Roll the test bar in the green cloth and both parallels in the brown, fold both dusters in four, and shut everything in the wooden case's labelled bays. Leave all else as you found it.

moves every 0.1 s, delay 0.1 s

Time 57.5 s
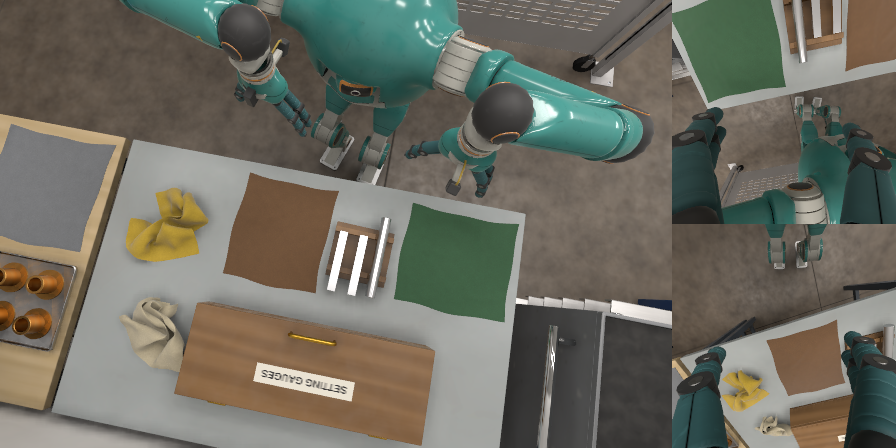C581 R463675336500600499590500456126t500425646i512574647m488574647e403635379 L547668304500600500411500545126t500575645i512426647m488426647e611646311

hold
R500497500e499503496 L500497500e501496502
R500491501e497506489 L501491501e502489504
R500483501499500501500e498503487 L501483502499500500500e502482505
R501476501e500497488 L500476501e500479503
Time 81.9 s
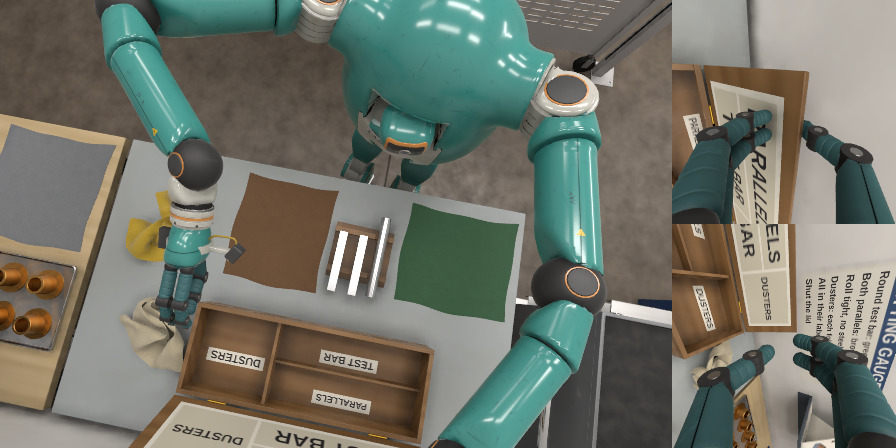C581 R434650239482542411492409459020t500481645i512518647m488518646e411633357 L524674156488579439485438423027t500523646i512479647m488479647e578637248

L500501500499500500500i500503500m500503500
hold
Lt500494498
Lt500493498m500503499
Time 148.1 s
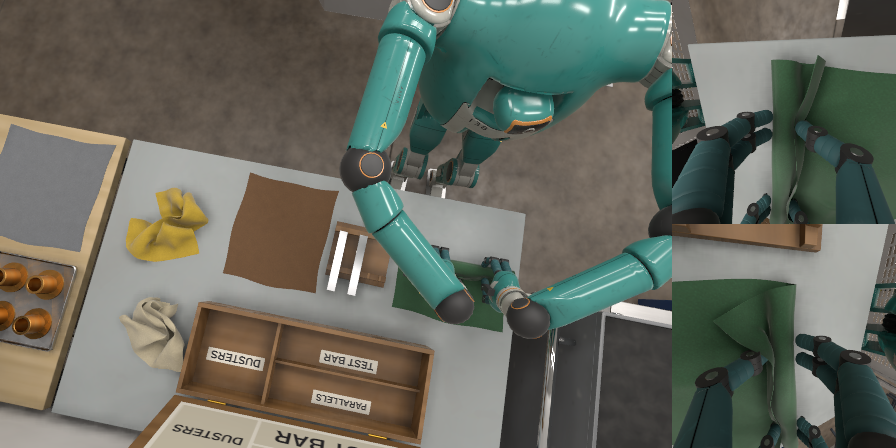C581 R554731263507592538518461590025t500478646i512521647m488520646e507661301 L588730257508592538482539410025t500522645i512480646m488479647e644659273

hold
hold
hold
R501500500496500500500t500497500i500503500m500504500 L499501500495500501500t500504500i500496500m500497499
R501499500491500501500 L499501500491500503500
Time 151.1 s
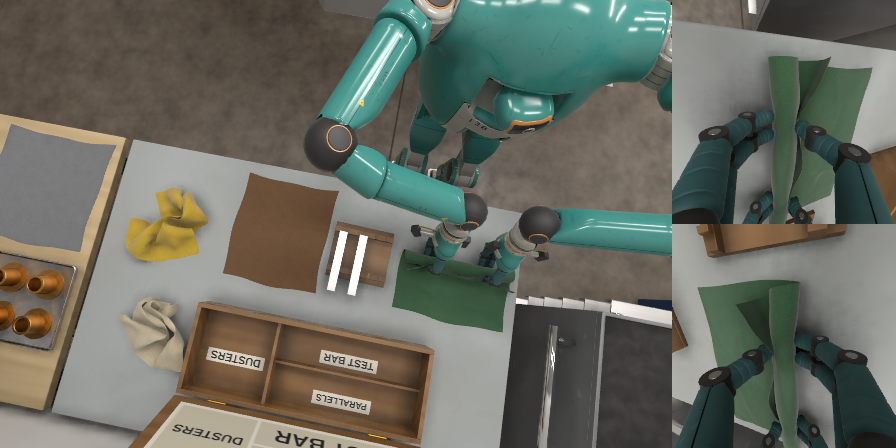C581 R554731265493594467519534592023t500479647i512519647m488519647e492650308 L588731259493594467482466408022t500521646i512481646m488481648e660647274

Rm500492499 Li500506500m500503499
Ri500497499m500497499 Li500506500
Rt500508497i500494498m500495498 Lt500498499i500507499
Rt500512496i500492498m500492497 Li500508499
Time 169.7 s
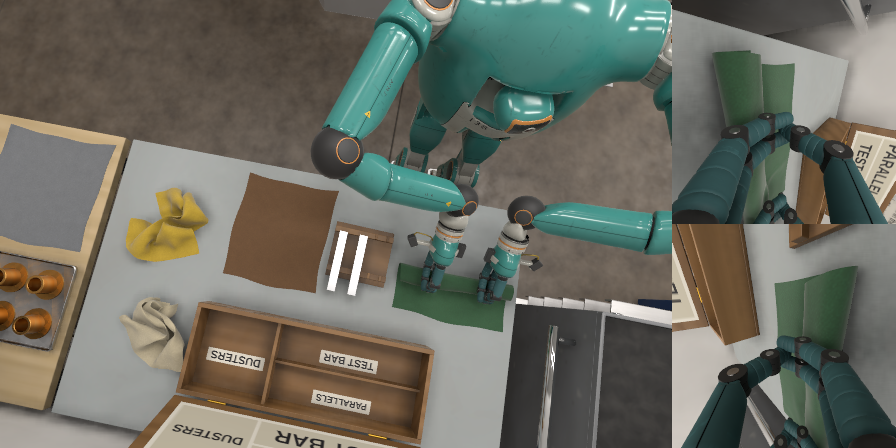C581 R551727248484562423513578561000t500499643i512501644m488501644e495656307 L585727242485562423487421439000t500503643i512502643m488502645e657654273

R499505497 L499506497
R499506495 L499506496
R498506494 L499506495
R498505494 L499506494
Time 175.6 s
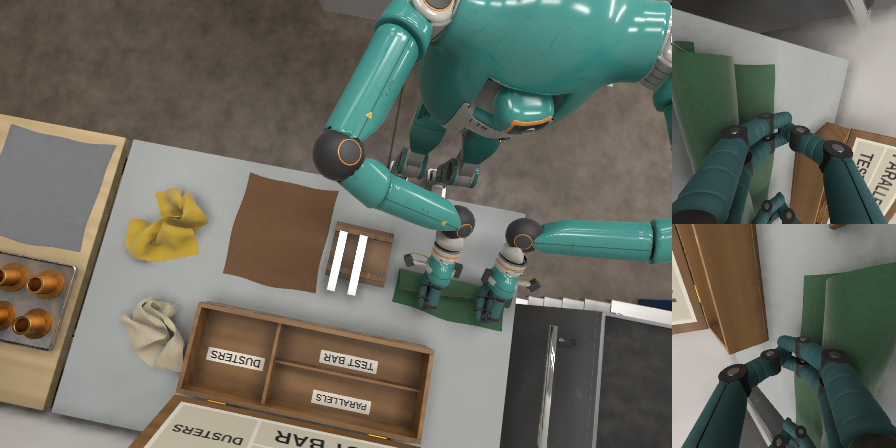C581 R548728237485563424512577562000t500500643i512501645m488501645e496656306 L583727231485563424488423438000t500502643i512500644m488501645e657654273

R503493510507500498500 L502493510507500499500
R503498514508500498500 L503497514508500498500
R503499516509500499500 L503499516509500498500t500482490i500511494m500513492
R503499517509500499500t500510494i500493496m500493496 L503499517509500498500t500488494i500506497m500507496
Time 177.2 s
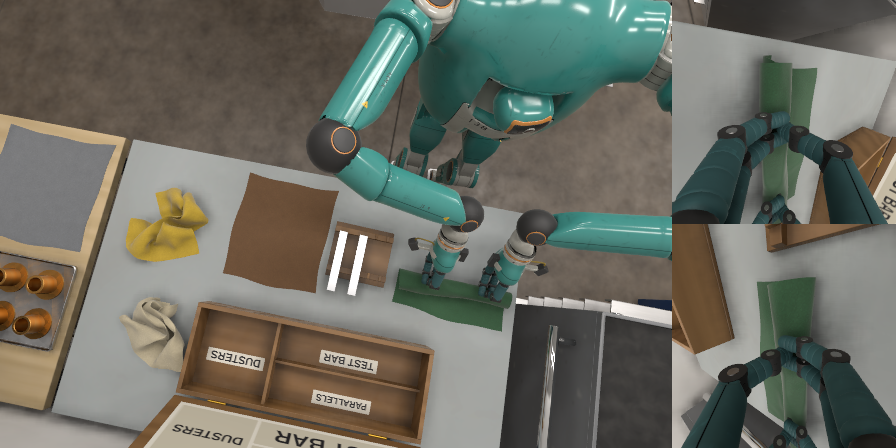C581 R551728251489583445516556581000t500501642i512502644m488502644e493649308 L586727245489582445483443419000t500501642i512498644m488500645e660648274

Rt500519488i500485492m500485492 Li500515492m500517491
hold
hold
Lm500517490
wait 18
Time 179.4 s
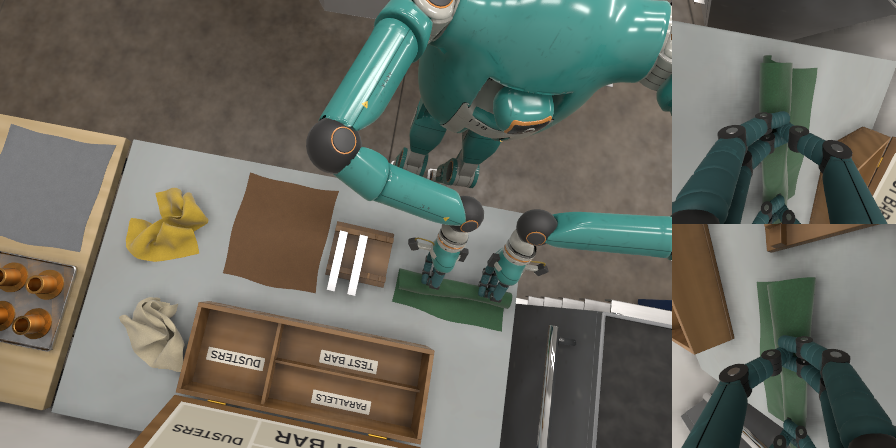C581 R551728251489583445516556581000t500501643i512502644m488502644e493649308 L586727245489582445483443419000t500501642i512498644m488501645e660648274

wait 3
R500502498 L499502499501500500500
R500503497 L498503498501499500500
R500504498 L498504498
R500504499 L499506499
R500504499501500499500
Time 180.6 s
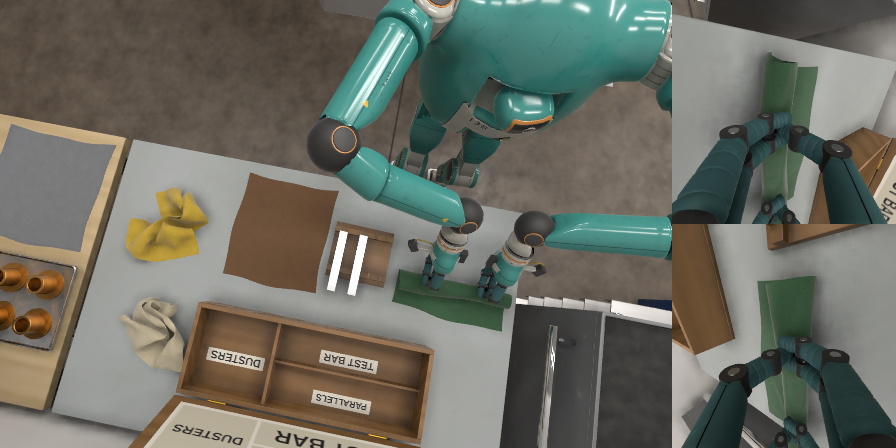C581 R551728250489583445516556581000t500501643i512501644m488502644e493650308 L585728244489582445484443419000t500501642i512500643m488502644e659649273

Rt500516490i500489494m500489494
R499504499t500512493i500492496m500492496 L501505498
R499504498501500501500t500512494 L501504497502501499500
R499504496t500513493 L500504496
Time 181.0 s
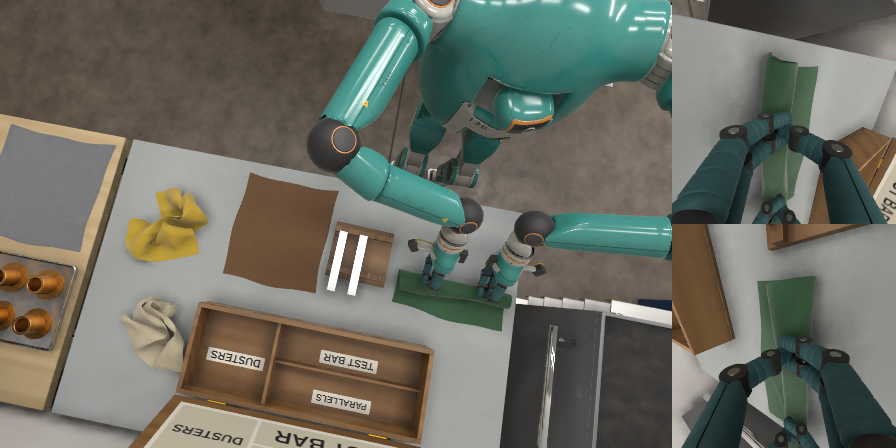C581 R551728250490583445516556581000t500501643i512501644m488502644e493650308 L585728244489582445484443419000t500501642i512501643m488502644e659649273

R498504495t500514492i500491496m500491496 L500505495
R498504494t500515491i500490495m500490495 L500505494
R498504493t500516491 L500505493m500515492
R498504491t500517490i500489494m500489494 L499505492t500482489i500511494m500514492
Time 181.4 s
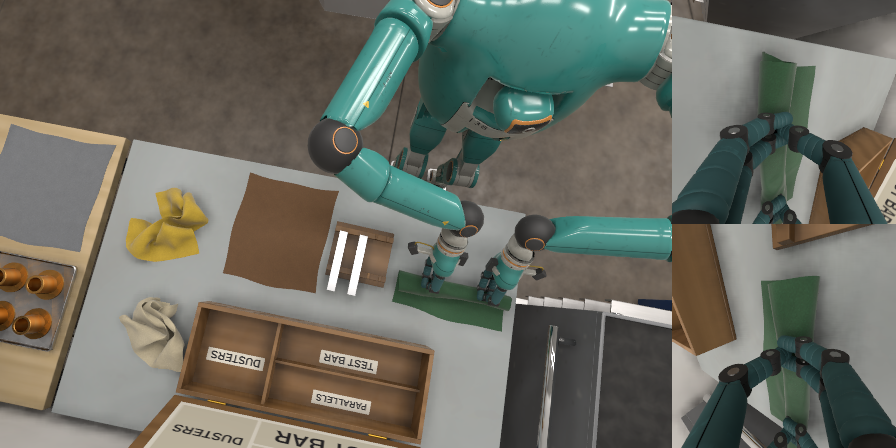C581 R551728249489583445516556581000t500500643i512501644m488501644e494650307 L585728243489583446483444419000t500501642i512501643m488503644e659648273

R497504490 L499505491t500484490i500509495m500513493
R497504490t500518489i500488494m500488494 L499505490t500485492i500508496m500511494
R498504490 L499505491t500488494i500506498m500509496
R498503491t500519488i500487493m500487493 L499504491i500506497
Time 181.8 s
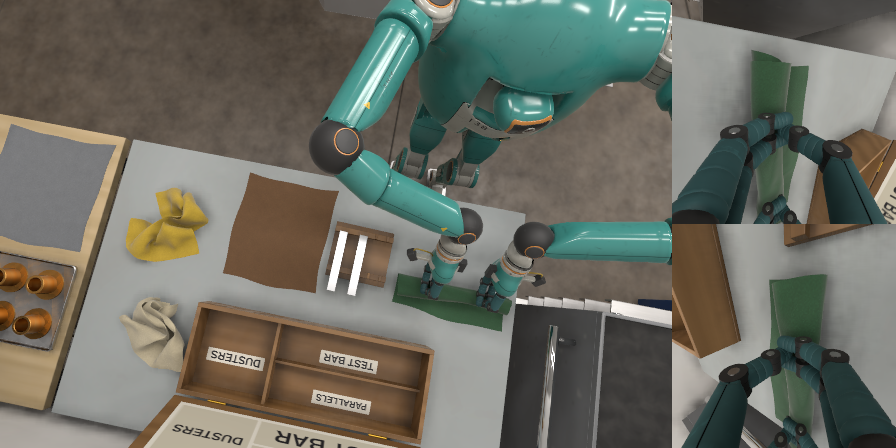C581 R550728245489583445516556581000t500500643i512501644m488501644e494650307 L584728239489583446483445418000t500501642i512502643m488503644e658649273

R498503491 L499504491t500487493m500510495
R498504492t500520487i500486492m500486492 L499505491500500500500t500485492i500507496m500511494
R499504494498500500500 L499505494498500501500t500485491i500508495
R499503496492500501500 L500504497492500502500t500484491i500509495m500512493
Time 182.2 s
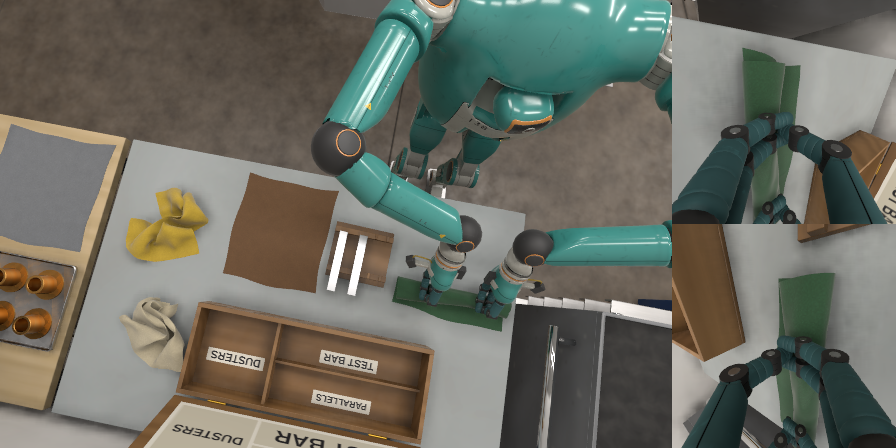C581 R549728241489583445516556581000t500501643i512501644m488501644e495650306 L583728235489583446483445418000t500501643i512502643m488503645e658649273

R499503498486500503500 L501504498486500503500t500483490m500513493
R499503499483500504500 L500504499483500503500i500510494m500513492
R499504499482500504500 L500505500483500503500t500482489m500514492
R499504499482500503500 L500505499482500504500i500511494
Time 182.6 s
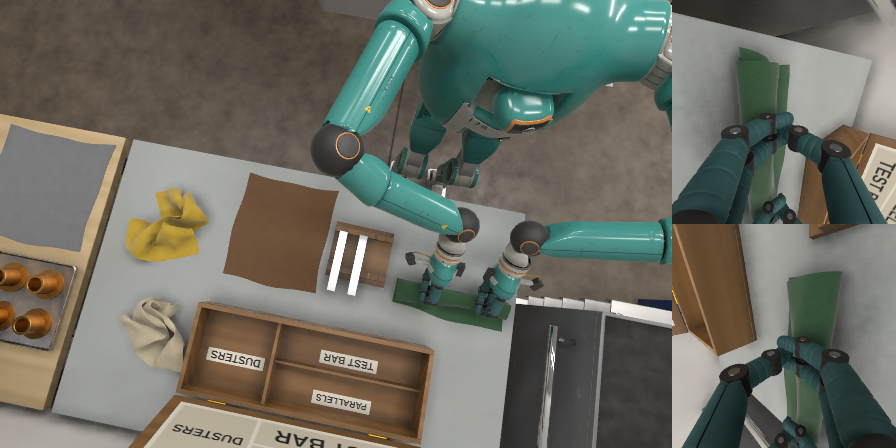C581 R549727240486572432514569571000t500501643i512501644m488501644e495653306 L583727234486572432485431429000t500501643i512502643m488503644e658653273

R499505499483500503500 L500505499483500504500t500481487i500511493m500515491
R499505497488500502500 L500506498488500503500
R499505495493500501500 L500506497494500501500
R498506493 L499506494498500500500t500481488i500510494
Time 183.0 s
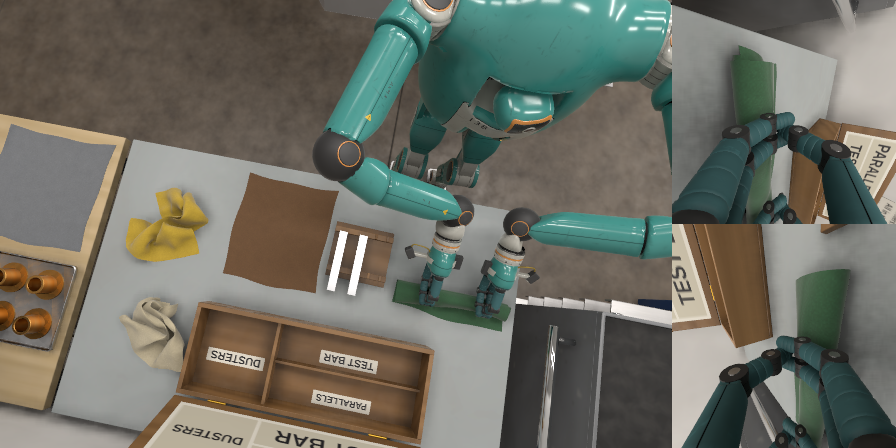C581 R549727240484555418511583554000t500501643i512500644m488500644e495659306 L583726234484556418489417446000t500501643i512503643m488504644e658659273

R498505491 L498506491
R498506489 L498506490
R498506489 L498506490
R498506490m500487493 L498506491
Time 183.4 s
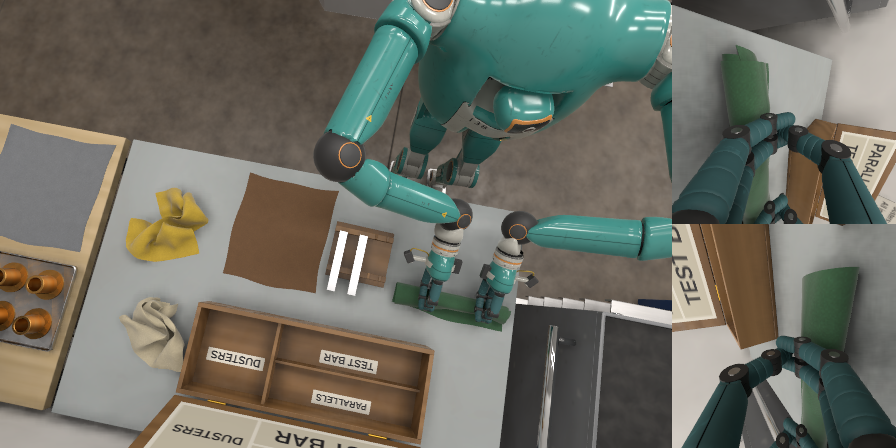C581 R548726236484552416510586551000t500501643i512500644m488500644e496660306 L583726230484553417489415449000t500500643i512504643m488504644e657660273

R498505490 L499506491
R498505490 L498506491
R497505490 L498506491
R497505490 L498506491
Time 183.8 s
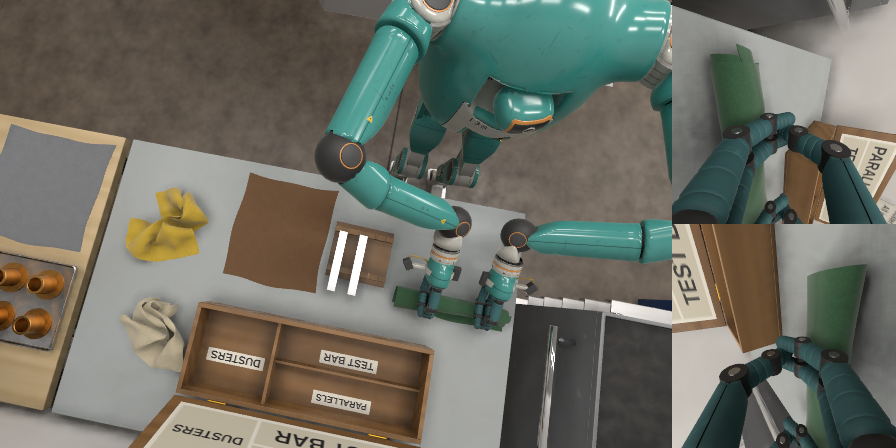C581 R548726232484552416510585551000t500501643i512500644m488500644e496660306 L582726226484553417489415448000t500500643i512504643m488504644e657660273

R498505491 L498505491
R497505490 L498505491
R497505490 L498506491t500481488
R498505492 L499506492
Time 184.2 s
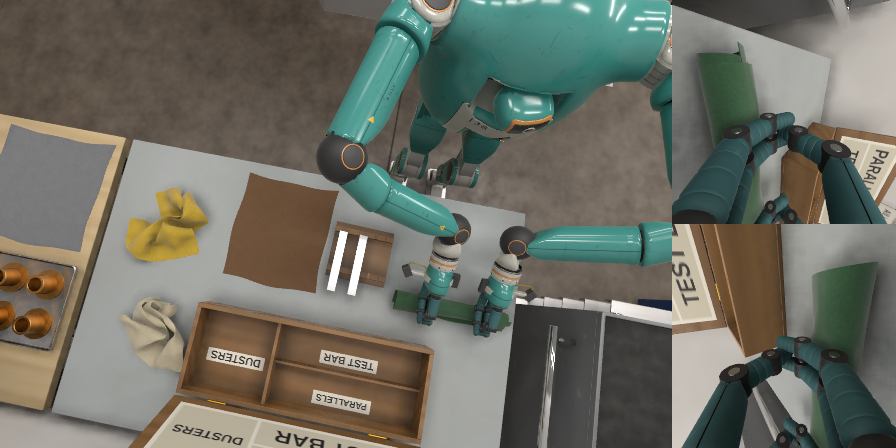C581 R547726229483552416510585551000t500501643i512500644m488500644e497660305 L581726223484553417489415448000t500500642i512503643m488504644e656660273

R498505494 L499506494
R498505496 L499506496
R499505497
R499505498 L500506499499500501500
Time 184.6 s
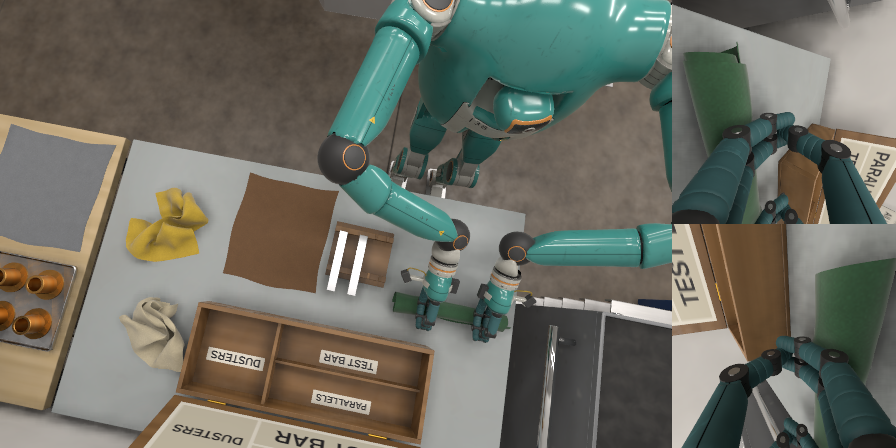C581 R546726226484552416510585551000t500501643i512500644m488500644e497660305 L581726220484553417489415448000t500500642i512503643m488504644e655660273

hold
hold
hold
L500506499
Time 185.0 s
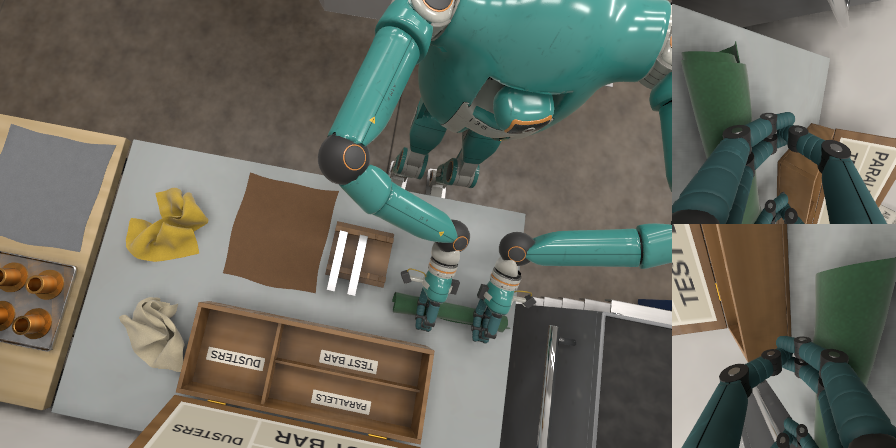C581 R546726226484552416510585551000t500501643i512500644m488500644e498660305 L580726220483553417489415448000t500500643i512503643m488504644e655660273

hold
hold
hold
hold
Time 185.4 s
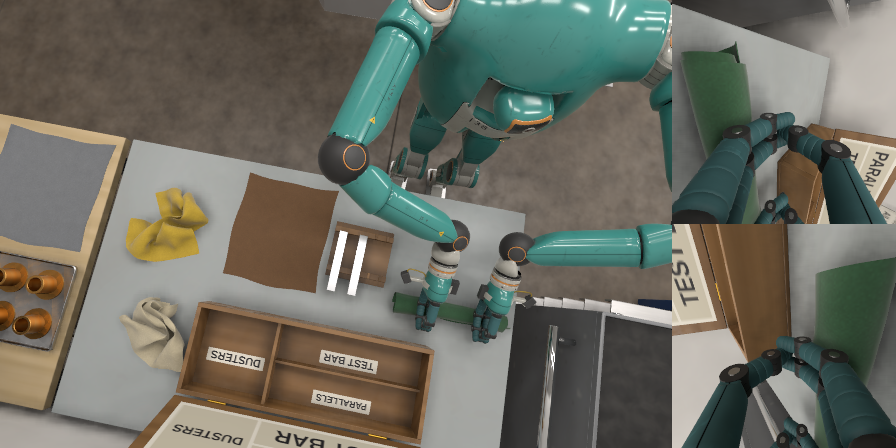C581 R546726226484552416510585551000t500501643i512500644m488500644e498660305 L580726219483553417489415448000t500500643i512503643m488504644e655660273

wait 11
R499505500 L500506501
R499505501499500501500 L501505502499500501500
R499505503 L501505503
R500505504 L501505504
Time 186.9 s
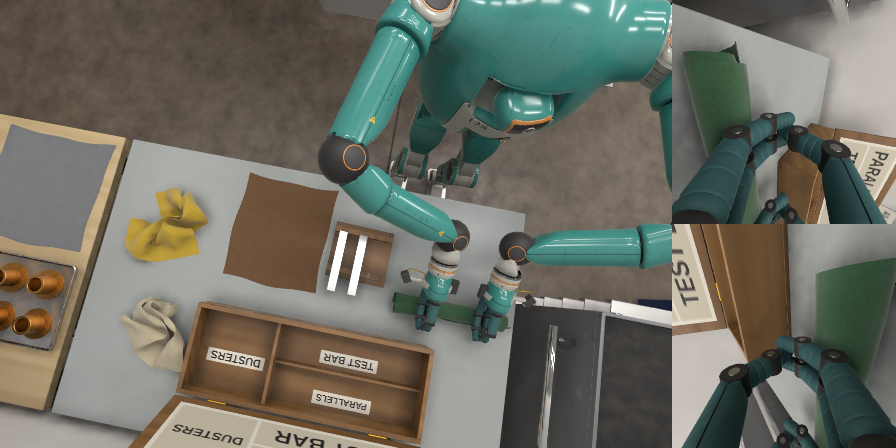C581 R546726226483552416510585551000t500501643i512500644m488500644e498660305 L581726220483552417490415449000t500500643i512503643m488504644e656661273

R500505506 L501506506
R500505508 L502505508
R501505509 L502505509
R501505509 L502505509
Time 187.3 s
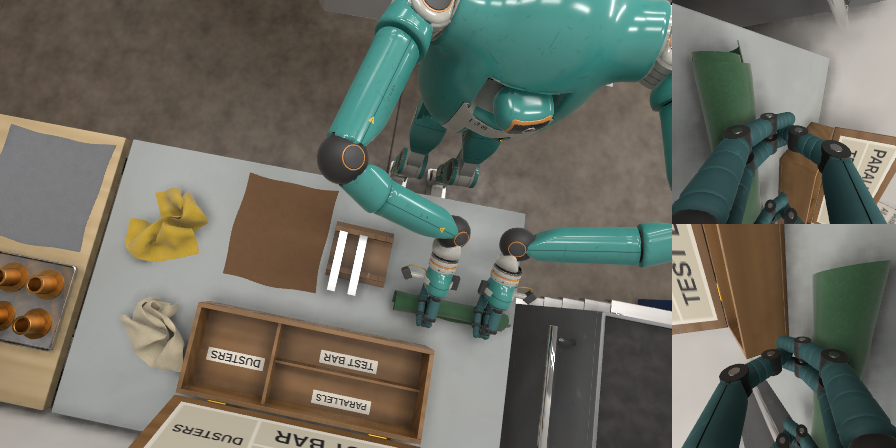C581 R547726228483552416510586551000t500501643i512500644m488500644e497660305 L581726222483552416490415449000t500500643i512503643m488504644e656661273

R501505509 L502505509
R501505510 L502505509
R501505510 L502505509
R501505509 L502505510
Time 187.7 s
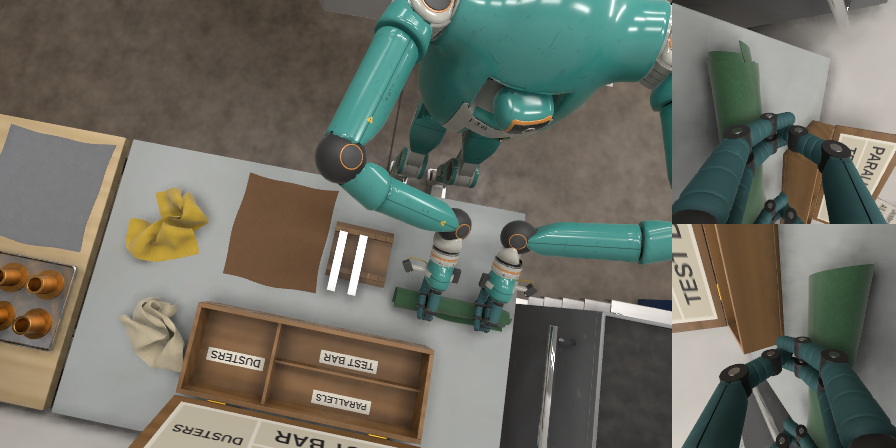C581 R548726232483551416510586550000t500501643i512500644m488500644e496660306 L582726226483552416490414449000t500500643i512503643m488504644e657661273

R501505509t500520487 L503505510
R501505509 L503505509
R501505509 L502505509
R501505509 L502505509500499500500
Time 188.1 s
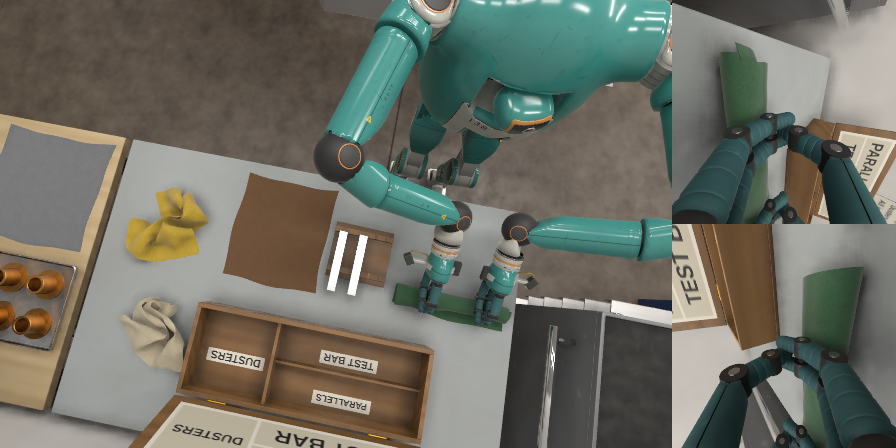C581 R548726236483551416510586550000t500501643i512500644m488500644e496660306 L582726230483552416490414449000t500500643i512503643m488504644e658662273

R501505508 L502505507
R500505505502501499500 L502505505502500499500
R500505503508500498500 L502506502508500498500
R500505501514500498500 L501506500514500497500
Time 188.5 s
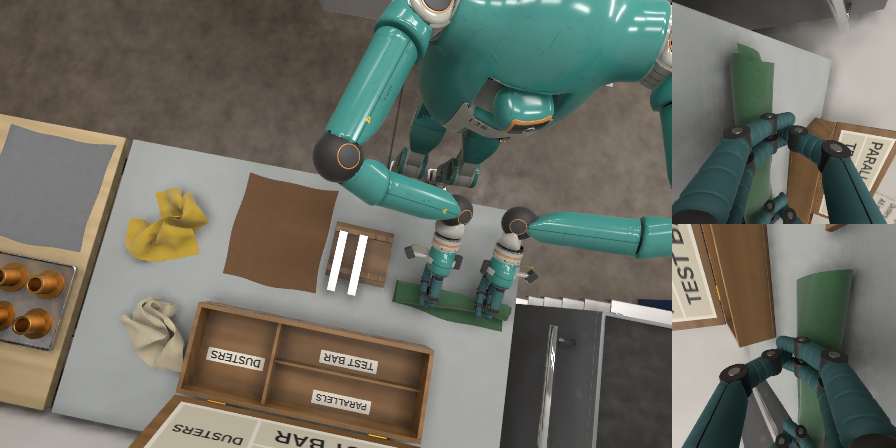C581 R549726239483552416510585551000t500501643i512500644m488500644e495661306 L583726233483552416490415449000t500500643i512503643m488504644e659662273

R499505500517500497500 L501506499517500497500
R499504499518500497500 L501506500519500497500
R500504499518500497500 L501506500519499496500
R500505500518500497500 L501506500518500496500
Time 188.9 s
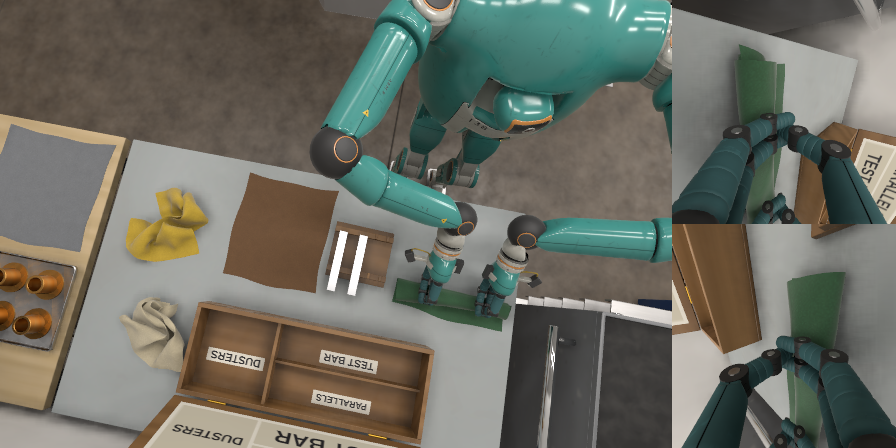C581 R549728240485570430514571569000t500501643i512500644m488500644e494655307 L583727234486570430486429431000t500500643i512503643m488504644e660657273

R500505501513500497500 L501505501513500497500
R501505503507500498500 L502505503507500499500
R501505506 L502505506
R502505508i500487493 L503505508
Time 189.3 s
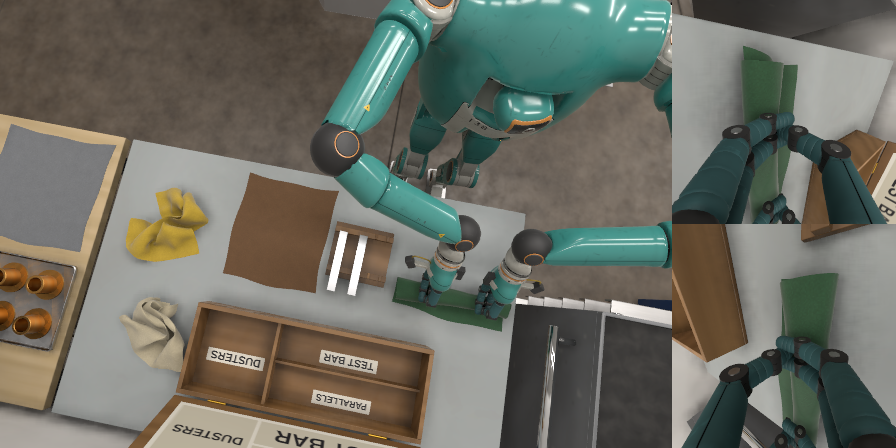C581 R549728241488582444516557580000t500501643i512500644m488500644e495652307 L583728235489582445484443419000t500500643i512503643m488504644e659654273

R502505509t500516490i500490495m500491495 L503505509
R502505509t500512493i500493497m500494497 L503506509
R502505510t500509496i500496498m500496498 L503506509
R502505510t500508496i500496498m500496498 L503506509t500484490i500509495m500512493
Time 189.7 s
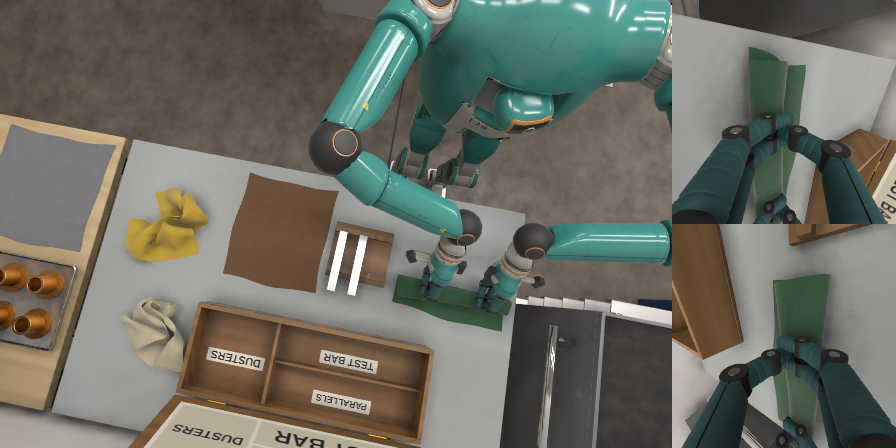C581 R550728245488582444516557580000t500501643i512500644m488500644e494651307 L584728239488583445484443419000t500500642i512502643m488504644e660654273

R501504509t500509496 L503505509t500488493i500506496m500509495
R501504507t500510494i500494497m500494497 L503505508t500491496i500503498m500506497
R501503506t500511494i500493497 L503505506t500495499i500500499m500503499
R501503505t500512493i500492496m500493496 L503505505t500495498i500501500
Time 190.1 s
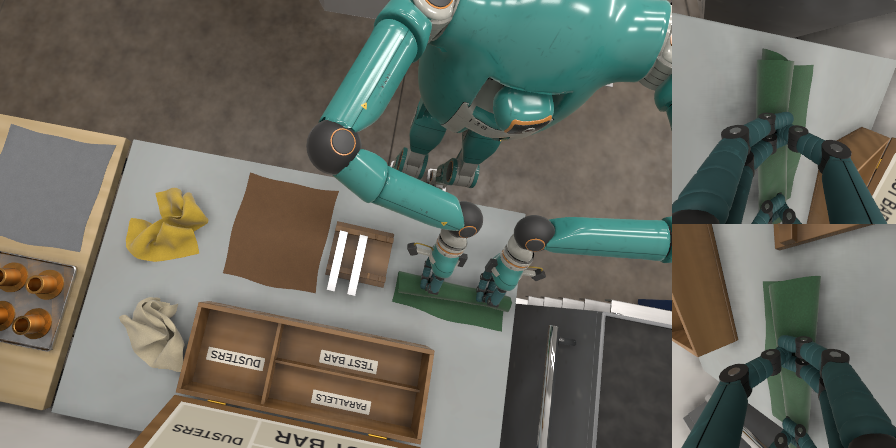C581 R551728248489582444516557581000t500500643i512502645m488501645e493651307 L585728242488582445484443419000t500501643i512502643m488503644e661654273

R501503503m500492496 L502506504t500494497m500504498
R500503502t500513493i500491496 L502506503t500493497i500503499m500506497
Rt500513492i500490495m500491495 Lt500492496i500504498
R500502500t500514492 Lt500491496m500507497
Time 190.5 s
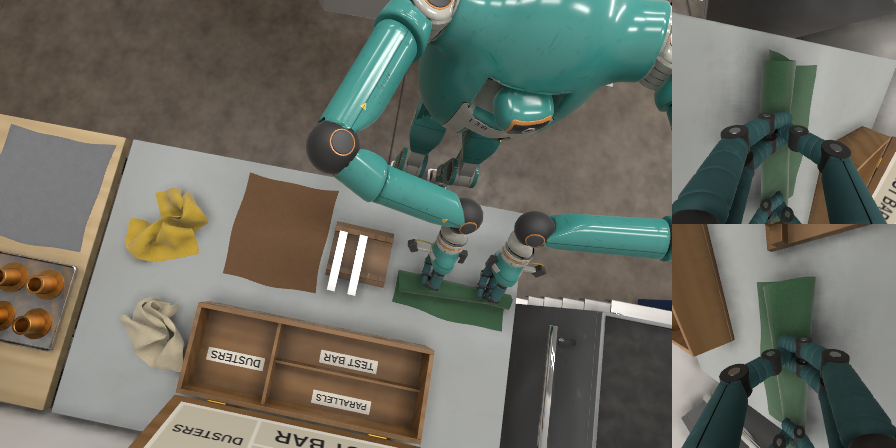C581 R551729250489582444516557581000t500501643i512502645m488501644e493652308 L585728244488582444484443419000t500501643i512501644m488502645e662654273

Rt500514491i500489494m500490495 Lt500490495i500505497m500508496
Rt500515491i500488494m500489495
L502505500t500489494i500506497m500509495
R500498499t500516490i500487493m500488494 L502502500t500488494m500510495
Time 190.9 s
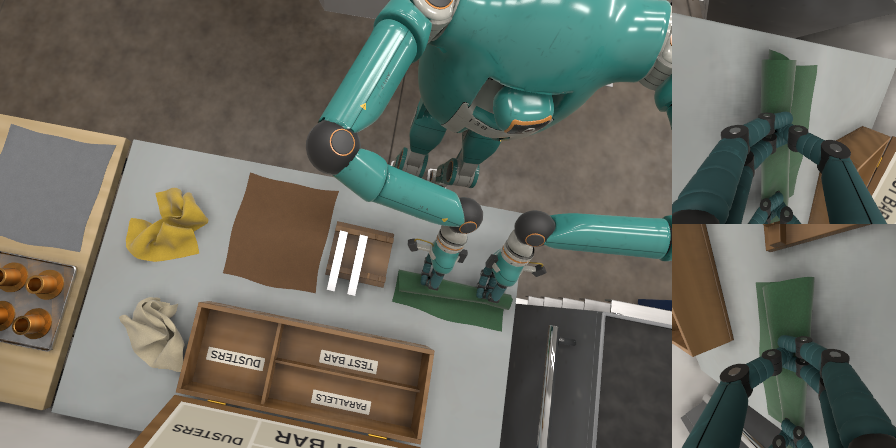C581 R551729251489582444516557581000t500501643i512502645m488501644e493652308 L585728244488582444484443419000t500501643i512501644m488502645e662654273

R500494498499500500500t500517489 L502499499499499500500t500487493i500507496m500510494
R500491497497499501500t500518489i500486493m500487493 L502496498497499500500m500511494
R500491496495499501500t500518488i500486492 L501493498495500500500t500487492i500509495
R500495494494500501500t500519488i500485492m500486492 L499495496495500501500t500486491m500512493
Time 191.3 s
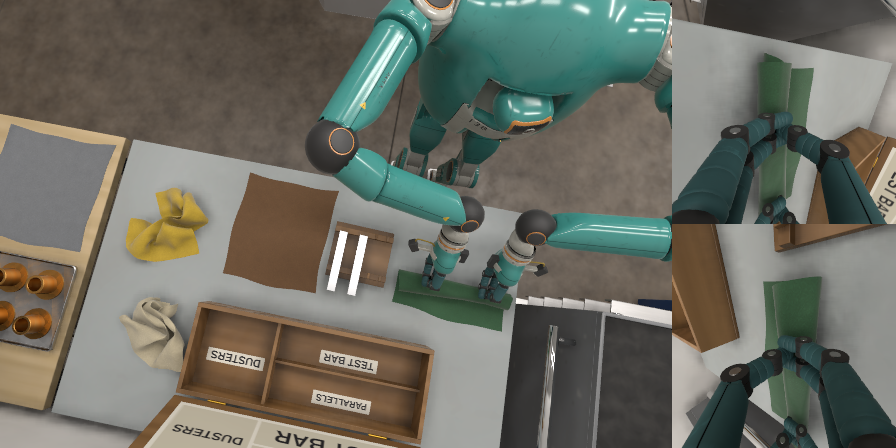C581 R551726250488581442515559579000t500502643i512501645m488501644e493651308 L586726244489581442485441421000t500500643i512501644m488502645e662654273

R498500491494500501500t500519487m500485492 L498500493495500501500t500485491i500510495m500513493
R497503487495500501500t500507496i500494497m500494497 L498503490494500501500
R497503483494500501500t500506496 L498503487494500501500t500503502i500496502m500495501
R497502482494500501500t500507495i500493497 L498502486494500501500t500504502i500495502
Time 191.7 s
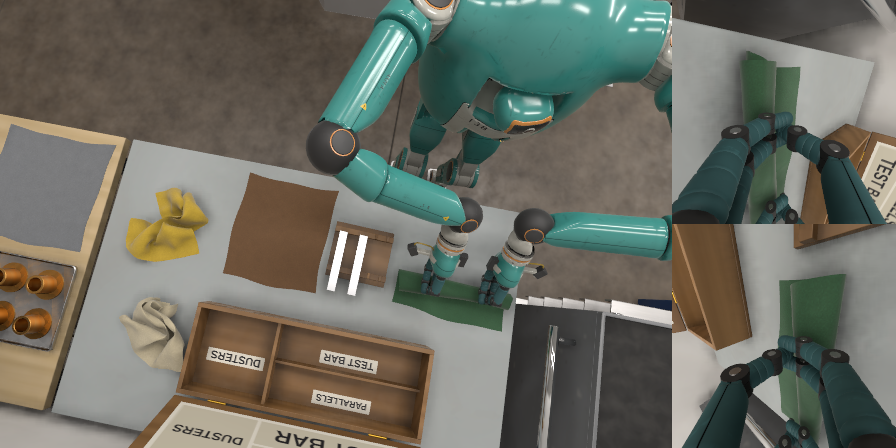C581 R550725245487575435514566574000t500501643i512502645m488502645e493651308 L585726240488575435486434426000t500500643i512501644m488502645e662655273

R497502482494500501500t500510494i500491496m500491496 L497502485494500501500t500504502m500495501
R497503483494500501500t500508495i500493497m500494497 L497503485494500501500t500502500i500498501m500498500e496503500
R497504484494500501500t500503498i500497499m500498499 L497504486494500501500i500498501
R497505487495500501500t500498500i500502501m500502501 L497504488495500501500t500505501i500496501m500497501
